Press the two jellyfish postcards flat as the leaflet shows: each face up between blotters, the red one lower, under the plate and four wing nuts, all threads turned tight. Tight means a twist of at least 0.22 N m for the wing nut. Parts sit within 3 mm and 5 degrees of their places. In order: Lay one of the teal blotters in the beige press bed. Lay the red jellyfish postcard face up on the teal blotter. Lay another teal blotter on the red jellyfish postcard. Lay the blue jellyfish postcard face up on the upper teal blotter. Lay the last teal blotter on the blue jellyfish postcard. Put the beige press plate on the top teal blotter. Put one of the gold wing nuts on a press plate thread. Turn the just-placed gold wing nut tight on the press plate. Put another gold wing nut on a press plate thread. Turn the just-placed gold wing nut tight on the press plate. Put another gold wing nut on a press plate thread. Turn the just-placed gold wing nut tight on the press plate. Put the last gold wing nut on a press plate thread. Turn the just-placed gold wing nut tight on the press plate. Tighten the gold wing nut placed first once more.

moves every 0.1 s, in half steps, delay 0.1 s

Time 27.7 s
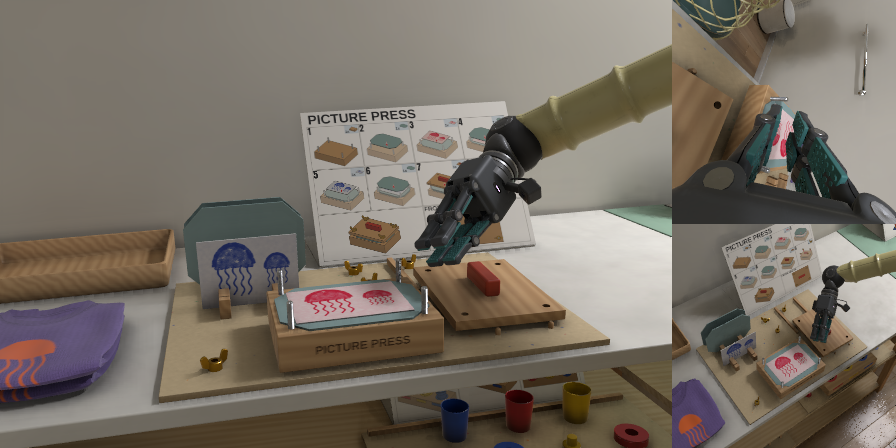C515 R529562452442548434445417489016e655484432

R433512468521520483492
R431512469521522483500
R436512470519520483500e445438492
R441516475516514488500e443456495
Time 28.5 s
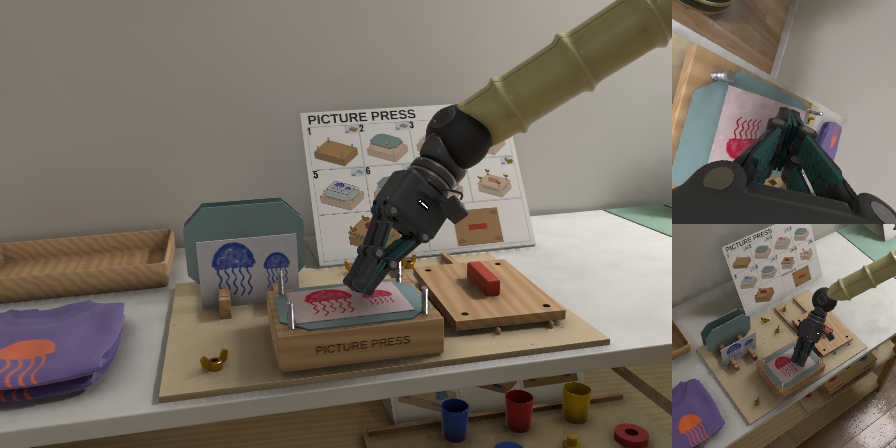C515 R503569441441570459428432486000e634466431

hold
hold
R500498500
hold
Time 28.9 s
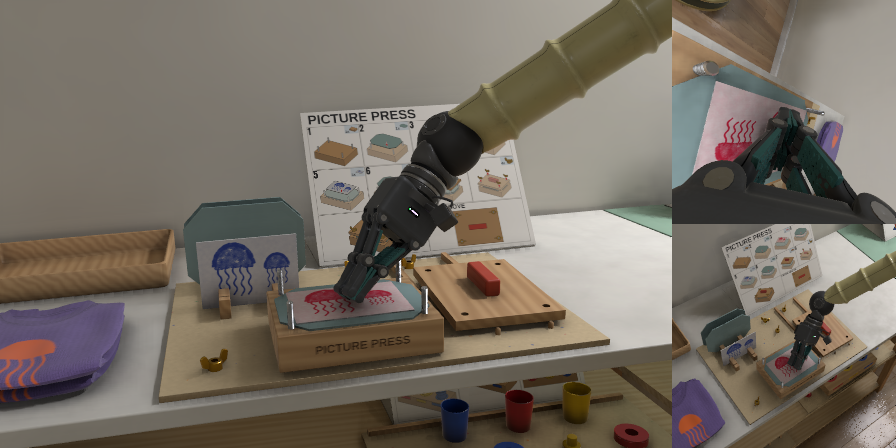C515 R501570440441570459428432487000e632467431

R498502498
hold
R500504500
hold
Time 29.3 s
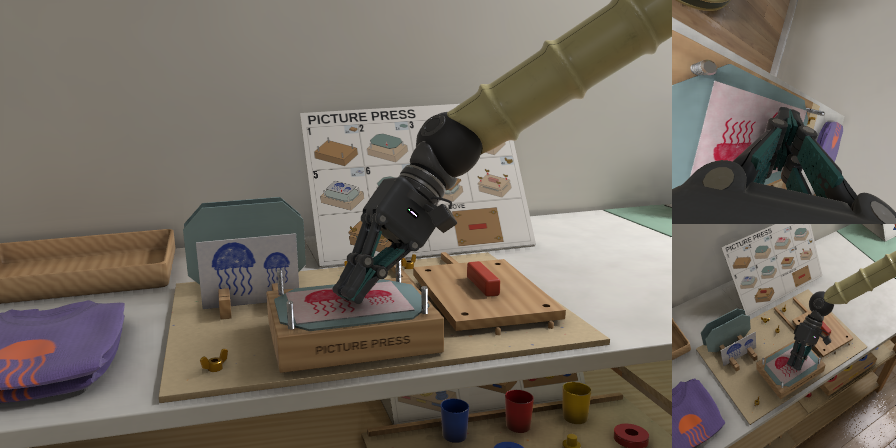C515 R500571440441570459428432486000e632467431

R500502500
R500502500
R500504500
R500504500
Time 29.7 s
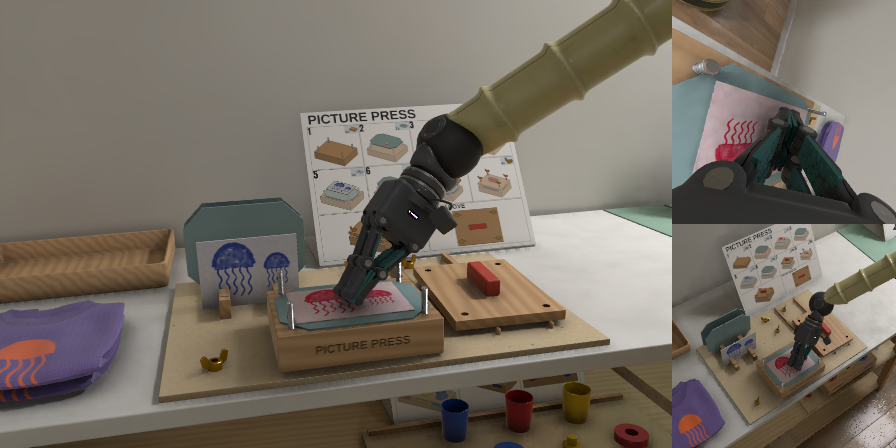C515 R501571440441570459428432487000e632468431

R500500500
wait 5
R502500500
R502500502502502498500
R505500503
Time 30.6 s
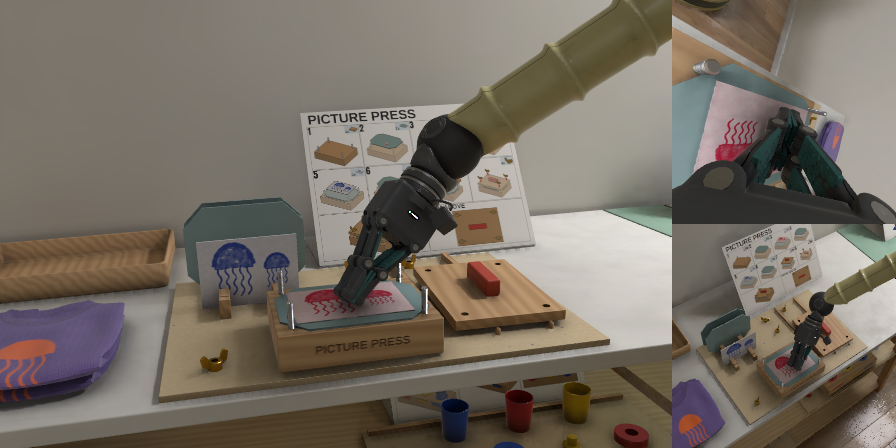C515 R501571440441570459428432486000e632468431

R503500503
hold
R500500500
R500492498
